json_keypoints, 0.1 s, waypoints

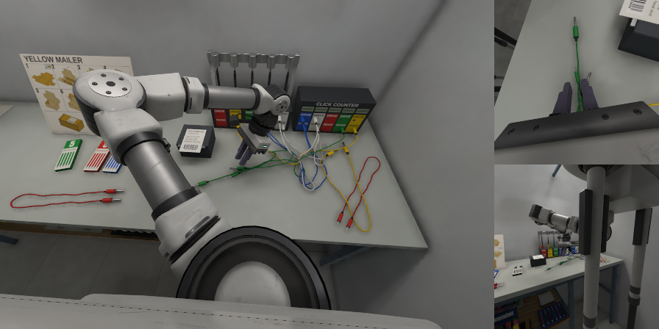R 627 50 83, -26 42 -87, 85 52 0, 19. Base. Head 4 54. Camera 243 5 584, 59 4 -81, 6 -100 0
{"arm": {"points": [658.1, -0.2, 187.3, 610.0, 39.8, 83.0, 643.6, 60.4, 82.9]}, "base": [0.0, 0.0, 0.000], "head": [0.063, 0.944]}

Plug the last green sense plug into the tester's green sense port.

{"arm": {"points": [653.0, 11.1, 166.0, 604.9, 50.8, 61.5, 638.4, 71.5, 61.4]}, "base": [0.1, 0.0, 0.000], "head": [0.060, 0.942]}
